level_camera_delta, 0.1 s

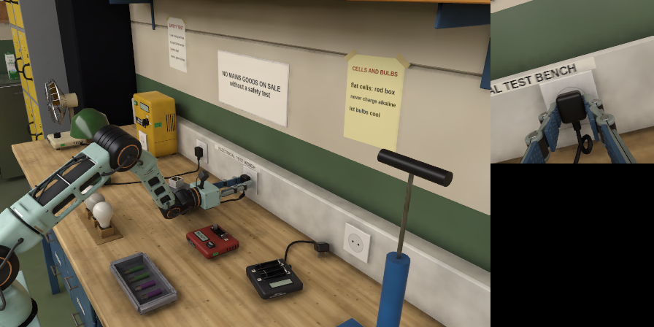R -6 615 1347, 82 -1 57, 57 0 -82, 35. Camera 697, 0 37 93, 100 0 0

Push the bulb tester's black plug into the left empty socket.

R514500510502500495491
